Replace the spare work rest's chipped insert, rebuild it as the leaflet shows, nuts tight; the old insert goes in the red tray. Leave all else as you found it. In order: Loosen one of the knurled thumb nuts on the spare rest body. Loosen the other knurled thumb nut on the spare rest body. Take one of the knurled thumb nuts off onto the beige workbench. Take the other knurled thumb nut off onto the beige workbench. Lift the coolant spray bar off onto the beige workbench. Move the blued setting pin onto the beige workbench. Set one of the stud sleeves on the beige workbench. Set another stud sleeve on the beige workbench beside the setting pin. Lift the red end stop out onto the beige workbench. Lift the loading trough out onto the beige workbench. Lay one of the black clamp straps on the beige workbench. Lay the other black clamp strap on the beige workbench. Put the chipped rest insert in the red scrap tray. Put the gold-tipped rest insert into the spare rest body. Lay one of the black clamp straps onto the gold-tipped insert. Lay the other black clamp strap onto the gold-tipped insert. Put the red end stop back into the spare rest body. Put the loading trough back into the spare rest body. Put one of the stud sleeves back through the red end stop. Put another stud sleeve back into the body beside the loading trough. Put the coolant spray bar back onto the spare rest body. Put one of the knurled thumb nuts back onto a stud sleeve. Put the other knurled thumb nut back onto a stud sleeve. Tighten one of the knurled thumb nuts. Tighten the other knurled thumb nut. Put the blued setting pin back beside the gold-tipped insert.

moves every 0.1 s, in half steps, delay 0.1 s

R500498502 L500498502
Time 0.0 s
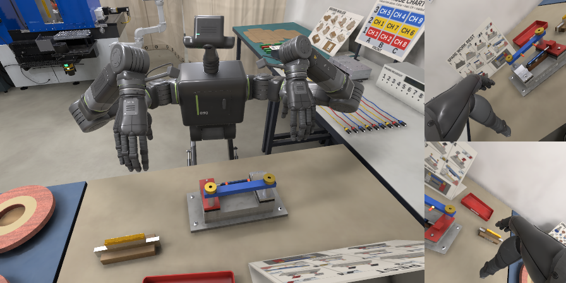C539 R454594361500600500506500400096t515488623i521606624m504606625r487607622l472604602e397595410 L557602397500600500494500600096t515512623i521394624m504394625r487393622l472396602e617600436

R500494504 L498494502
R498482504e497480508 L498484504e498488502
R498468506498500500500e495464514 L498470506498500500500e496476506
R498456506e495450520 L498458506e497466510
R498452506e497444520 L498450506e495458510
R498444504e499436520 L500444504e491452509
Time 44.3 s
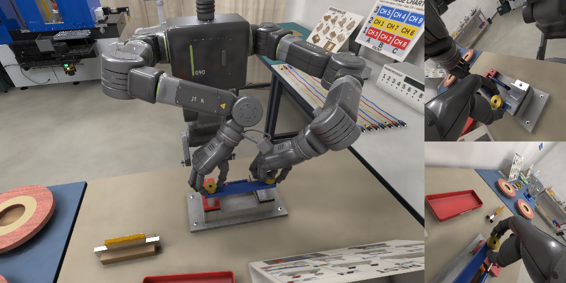C539 R495615348500600500410500456030t515524624i524568625m506570625r490540566l478539560e445551381 L535615355499600500595501468030t515475624i523430625m506431625r490460566l479461560e592567412

Rt500503500m501500500 Lt500501500i500504500m500499500
Rt500501500i500499500m500499500 Lt500494499i500501500m500501500
Rt501508498i499494499m500495498r500500499l501500499 Lt501486497i499504499m500505498r500500498l500500498
Rt501516496i499490498m499491497r500500497l501500497 Lt501480495i499507498m500509497r500500497
Rt502520494i498489497m499489496 Lt501485496i499507498m500507497r500500497l501500497
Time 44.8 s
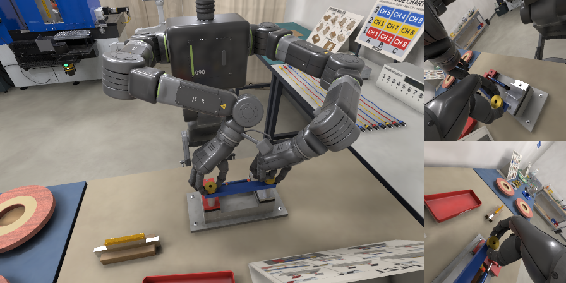C539 R495615348499600500409499457026t515527624i524568625m506568625r490540565l479539559e445551381 L535615355500600500594500467026t515473624i523433625m506432625r490460565l479460559e591567412

R498498502r500500497l501500497 L496498501m500508498r500500497
Rt502519494i498489497m500489496r500500497l501501497 Li499507498r500500497l501500498
Lm500507498r500500497l500500498
Rr500500497l500500498 Lt501483495i499508498m499508497r500500497l500500498
Rl500500498 Lr500500497l500500498
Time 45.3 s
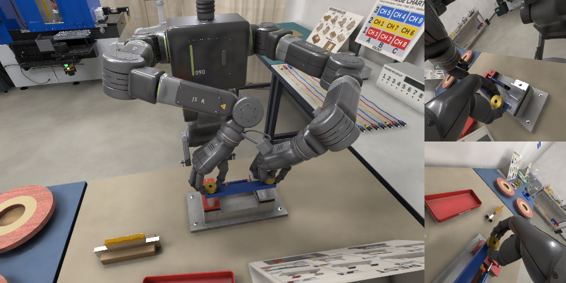C539 R495615348499600500410499457024t515528624i523567625m506567625r491540560l480540554e445551381 L535615355500600500594500467025t516473624i523434625m506433625r490460560l479460555e591567412

Rr500501497l500500498 Lt501481495l500499498
R498498502500498500500 L498498502500498500500t501479493i499510497m500509496r500499498l500499498
R498498502500494500500 L496498501500494500500l500499498
R498498502500482500500r499501499l500501499e492490501 L496496501500482500500
R498498502500466500500 L498496502498464500500t501481495i499508498m500508498r499499499l500499499
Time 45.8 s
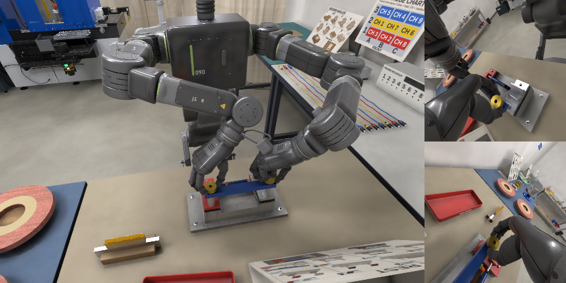C539 R495615348499600500411499455024t515528624i523567625m506567625r491541557l479540552e445551381 L535615355500600500595500470024t515473624i524434625m506434625r491460557l479459552e592567412

R498498502500440498500 L498496502498438500500t501479493i498509497m500509497
R498498500500412498500i499489497r500501499l500501499e435478503 L498498502500412500500t501482495i499508498m500508498r499499499
R498498500500400500500 L498498502500400500500t501485496i499506499m500507498r500498499e560470549
R498498502500406500500 L498498502500406500500
R498498502500414498500 L498498500500414502500t501484496i499507498
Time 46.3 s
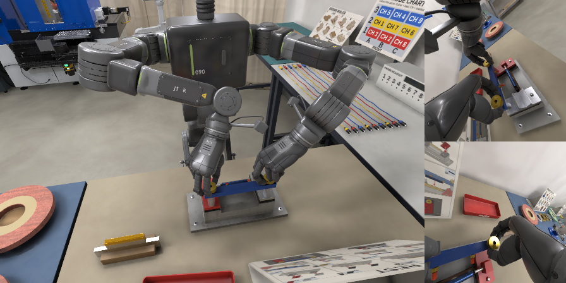C539 R495615348499600500456500410024t515527624i524567625m506567625r490542556l478541551e433546382 L535615355501600500594499534025t515473624i524434625m507433625r490458556l478458551e604565421

R498498500500420498500e427496513 L498498500500420502500t502482495i499508498m499509497e519458518
R500498500500422500500 L498498502500420500500t502479494
R500498502500424500500 L500500502500422500500t503478493i498509497m499510496e500486500
R500498502500422498500 L500500502500420500500
R500498502502416498500e444496520 L500500500500414500500
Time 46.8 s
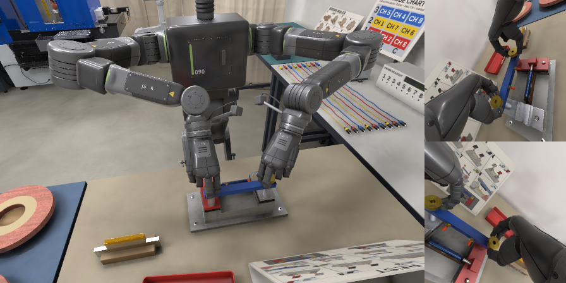C539 R495615348499600500524500403024t515527624i524566625m506566625r490542556l478542551e415545385 L535615355500600500551500586024t514473624i524434625m506433625r490457556l478458551e608556425

R500498502502410500500 L500498500500408500500
R500498502500416500500e467496514 L500498500500414500500
R500498502500422498500t500520494i499491498r500501500 L500498500500422498500
R502498502500428498500 L502498502500426498500
R502498502500428500500e493550495 L502498502500426500500
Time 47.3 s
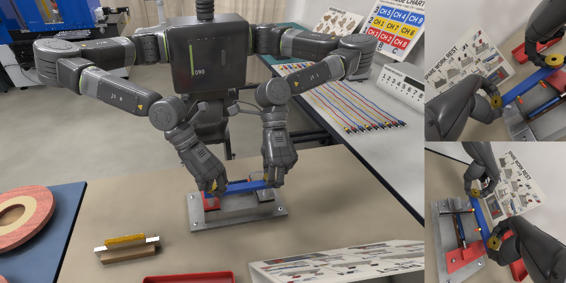C539 R495615348499600501582501443024t515527624i524567625m506566625r490543556l478542551e405545389 L535615355500600500482500598024t515473624i524434625m506434625r490457556l478458551e601556419

R502498502500424500500 L502498502500424500500
R502498502500422498500e510592490 L502498502502422498500e466504476
R502498502500416498500e527596486 L502498502502416498500
R499500504500402500500 L500500502502402498500
R501498504500398500500 L500500502500400498500t501485496i499506499m500506498e413458464
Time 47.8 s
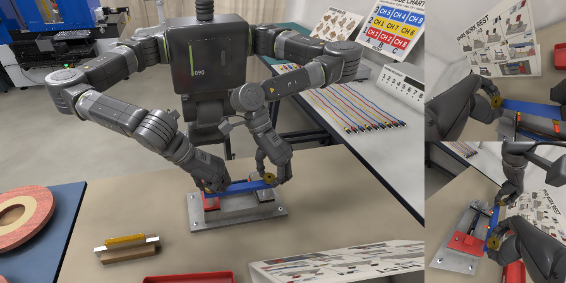C539 R495615348500600501600500507024t515527624i524567625m506566625r490543556l478542551e406563387 L535615355500600500423500564024t516473624i524434625m506433625r490457556l478458551e587558409

R501498504500412500500 L501498504500414500500t501484496m500507498e423440474
R501498504500434500500t500511497i499495498m500495498 L501498504500436500500t501491498i499504499m500504499e440452483
R501498504500460500500t500501500i500499500m500499500 L501498504500462500500t500499500i500501500m500501500
R501498504500482502500t500499500i500501500m500501500 L501498504500482500500t500501500i500500499m500500499
R501498504498498502500t500499500i500502500m500502500 L501500504500498500500t500501500i500499500m500499500
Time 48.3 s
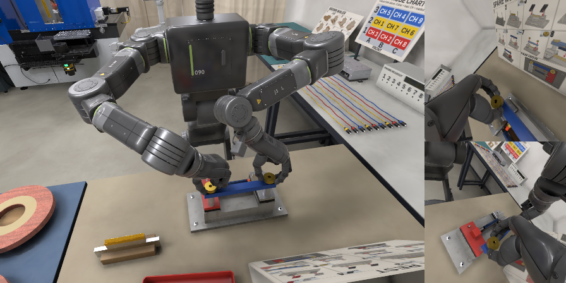C539 R495615348500600501579499561027t515526624i524567625m506567625r490543556l478542551e422567382 L535615355500600500401500511027t515474624i524433625m506432625r490457556l478458551e571550403

R501500504498514502500t500499500i500502500m500502500 L501500504500514500500t500502500i500498500m500498500
R500498502500532500500t500498500i500503500m500503500 L500498502500532500500t500502500i500497500m500497500
R500498502500554500500t500496500i500504500m500504500r500499502l500498502 L502496502500556500500t500505500i500495500m500496500r500501502l500501501
R500498502498582500500t500496500r500500504l500498505 L502498502500582500500r500502506l500501503e555480524
R502498502498600500500t500498500r500499503l500499504e425472523 L502498502500598500500i500498500r500501505l501503504
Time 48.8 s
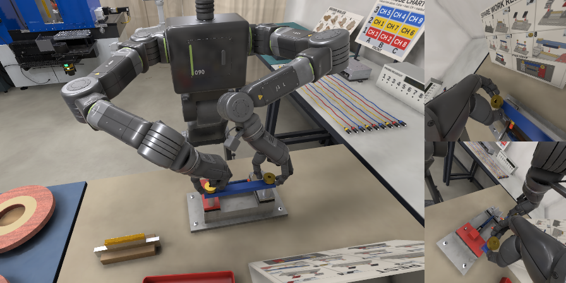C539 R495615348499600500593501538035t515522624i524572625m506572625r490542557l478540552e417567383 L535615355500600500407500538035t515478624i524428625m506428625r490458557l478459552e575549405

R501496504498598500500r500498506 L502496502500598502500t500501500r500501503l501501505
R502494502498590500500l501500504e458452517 L502496502500590502500r500500502
R502498502500584498500r499500503l501499504 L502498502500584502500r500500502l500500503
R502496500500580498500r500500502 L502498500500578502500r500500502
R502500502500578500500r500500502l500500502e504458501 L502500502500576502500r500500502l500500502e556504540
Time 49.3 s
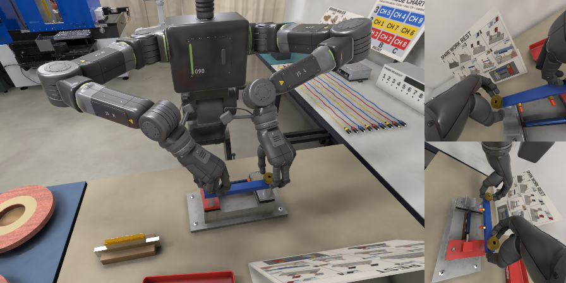C539 R495615348499600500592501460037t515521624i524573625m506573625r490541564l479539558e403558389 L535615355500600500463500593038t515480624i524427625m506427625r490459563l479461558e592545413

R502498502500578500500 L500498502498578502500r500500502
R501496504498584500500 L502498502498584502500r500500502e542498538
R500496502498590500500 L502498502500588502500
R502496500498586500500e552490481 L502496500500582502500r500501501e524494525
R500498500500578500500 L502496500500576502500
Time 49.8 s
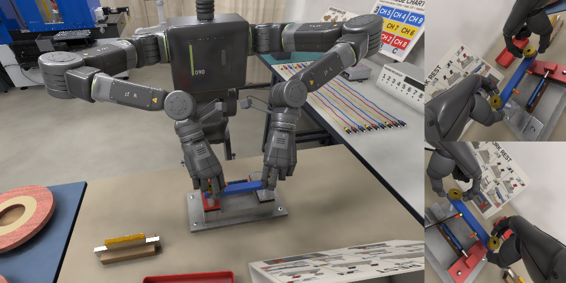C539 R495615348500600500542500409037t515521624i524573625m506573625r490541566l479539560e406552387 L535615355501600500534500594038t515480624i524427625m506427625r490459566l478461559e604545423

R500498500500572502500 L500496498500572502500
R500500502500572502500 L498498500500570500500e510546500
R500498502500574502500 L498498500500572500500e505570493
R500498502500576500500 L500498502500576500500e496588487
R500498502500582500500 L500498502500584502500e480590476
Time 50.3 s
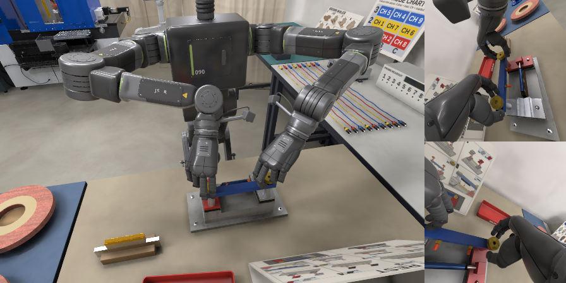C539 R495615348500600500479500402037t515521624i524573625m506573625r490541566l479539560e421552383 L535615355501600500583499556038t515480624i524427625m506427625r490460566l478461559e607553424

R500498502500594502500e585506491 L499498504500596502500
R499500504502600502500e590496496 L497498504500602500500
R499498504502590500500e581488500 L498496502498590500500
R497496504500570500500t500504500i500496500m500496500e564482503 L496496501498570500500t500496500i500503500m500504500
R497498504500542500500t500505500i500495500m500495500 L498498502500544500500t500495500i500504500m500505500
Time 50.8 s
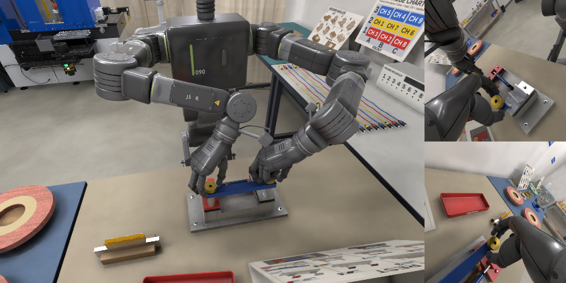C539 R495615348500600500417500445037t515521624i524573625m506573625r490541566l479539560e441551381 L535615355500600500598500482038t515480624i524427625m506427625r490460566l478461559e597566415

R497496504500520500500t500505500i500495500m500495500 L497496504500522500500t500495500i500504500m500505500
R497498504500504500500t500504500i500495500m500495500 L497498504500504498500t500495500i500504500m500505500
R500496502500490500500t500501500 L498496502498490498500t500501500i500504500
R500498502500472500500t501506499i499497499m500498499l500500499 L498496502498472498500t500501500i500504500m501500500
R500498502500450500500t501514496i498494498m500495497r500500497l500500497 L500498502500450500500t501492498i499501500m500502499
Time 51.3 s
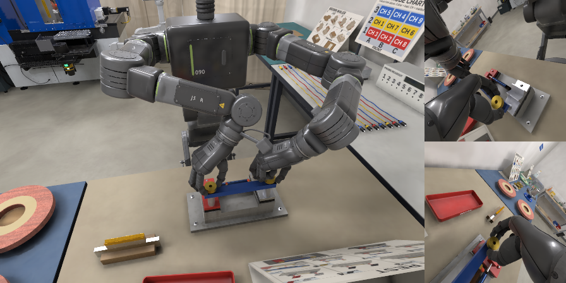C539 R495615348500600500412500452027t515525625i524567626m506567626r490541566l479539560e445550381 L535615355500600500596500472029t515477625i524433625m506433626r490460566l478461559e592566412

R500498502500422500500t502521493i498490497m500491496l501500497e447476503 L500498502500422500500t502483496i499504498m500506497r500500497l501500498
R498496502500402500500t501520494r500500497 L500498502500402500500t502483496i499505498m499507497
R498496502500402500500i499489497m500490497r500500497l501501498 L500498502500402500500t502484496i499507498m500508497r500500497l501500497e553468546
R498496502500412498500l501500498 L498498502500412502500t502484496i499508498m500509497r500500497
R498496502500418498500r500500497l500500498 L498498502498418500500t503481495i499509498m500510497r500500497l500500498
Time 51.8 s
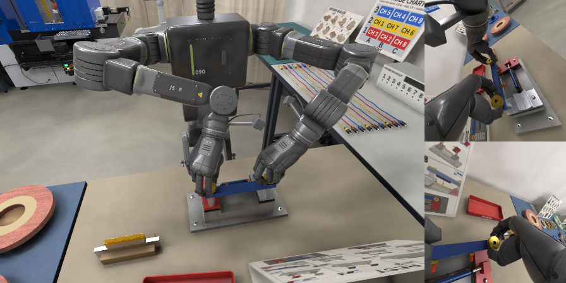C539 R495615348499600500464500407024t515527624i524567625m506567625r490541562l479540556e430545382 L535615355500600500591499542025t514473624i524433625m506434625r490460563l479460557e605564422

R498498502500420498500t501520494r500500497l500500498 L497498504498418500500t503480494r500500497l500500498
R500496502500422500500e434500517 L497498504500420500500r500500497l500500498e503480505
R500496502500420500500r500501497l500501498 L497500504502418500500m499510496l500499498
R500498502500416500500e442500520 L498500502500414500500r500499498l500499498
R500498502502412498500e450494520 L500498502500410500500
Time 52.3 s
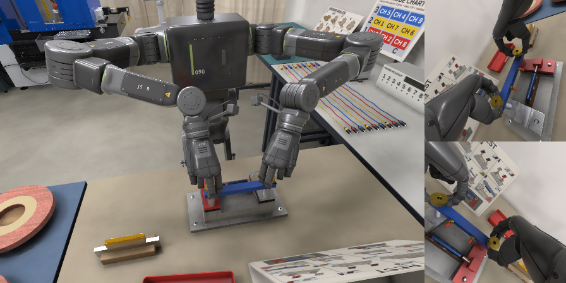C539 R495615348499600500534500406024t515527624i524566625m506566625r490541558l479540553e413545386 L535615355500600500542500591024t514473624i524434625m506434625r490460559l479460553e608557425

R500498502502414498500r499501499l500501499 L500498502500412500500
R500498502500420498500 L500498502500420500500r499499499l500499498
R500498502500426498500 L500498502500426498500
R500498502500428500500 L500498502500426498500
R500498502500426500500e495568493 L500498502502424498500i498509497r500499499
